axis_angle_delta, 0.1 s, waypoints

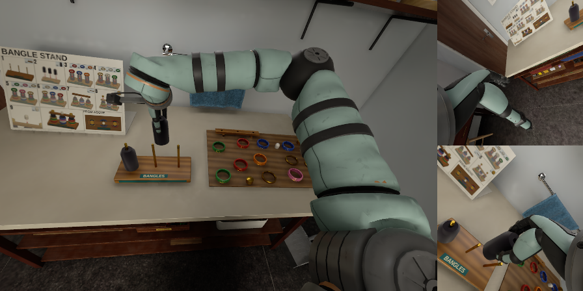R 601 -191 209, -1 0 -100, 87 -50 -1, 37, tips 13 13 105, 18 62 106, 3 62 105. L 337 401 305, 0 0 -100, -100 0 0, 81, tips 13 10 103, 18 -89 104, 3 -90 105. Base. Head -37 31. Camera 189 -52 520, 55 -51 -66, -58 -80 14

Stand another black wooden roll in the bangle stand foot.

right position: 0.8 2.2 -0.4; rotation: -0.04 -0.91 0.40 0.6; gripper: 2.3; thumb: 0.2 2.6 -0.6; index: -0.1 -1.7 -0.4; middle: 0.1 -0.9 -0.2
left position: 0.0 -0.1 0.0; rotation: 0.59 0.75 -0.30 0.1
base: 0.0 0.0 0.0
head: 0.1 0.0
